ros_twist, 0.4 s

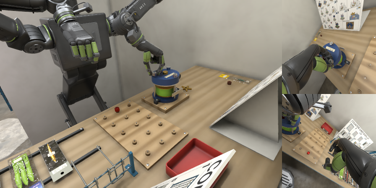R 385 -122 233, 0 0 -100, 100 8 0, 13, tips 18 27 106, 18 67 108, 6 43 74, -10 40 66, -22 39 60. L 465 111 148, 1 0 -100, -54 -84 0, 12, tips 15 -33 125, 24 -61 126, 6 -59 126, -10 -40 66, -22 -39 60. Base. Camera 920 -343 408, -67 55 -49, 66 75 -7

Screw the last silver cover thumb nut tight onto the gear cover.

right_twist: {linear: {x: 0.000, y: -0.002, z: 0.000}, angular: {x: 0.00, y: 0.00, z: 0.00}}
right_gripper: {position: 0.014}
right_thumb: {thumb_x: 0.000, thumb_y: 0.000, thumb_z: 0.000}
right_index: {index_x: 0.000, index_y: 0.000, index_z: 0.000}
right_middle: {middle_x: 0.000, middle_y: 0.000, middle_z: 0.000}
right_ring: {ring_x: 0.000, ring_y: 0.000, ring_z: 0.000}
right_little: {little_x: 0.000, little_y: 0.000, little_z: 0.000}
left_twist: {linear: {x: 0.001, y: 0.003, z: 0.000}, angular: {x: 0.01, y: 0.01, z: -1.35}}
left_gripper: {position: 0.000}
left_thumb: {thumb_x: 0.003, thumb_y: -0.035, thumb_z: -0.014}
left_index: {index_x: -0.002, index_y: 0.014, index_z: -0.007}
left_middle: {middle_x: 0.000, middle_y: 0.014, middle_z: -0.008}
left_ring: {ring_x: 0.000, ring_y: 0.000, ring_z: -0.006}
left_little: {little_x: 0.002, little_y: -0.002, little_z: -0.005}
cmd_vel: {linear: {x: 0.000, y: 0.000}, angular: {z: 0.000}}
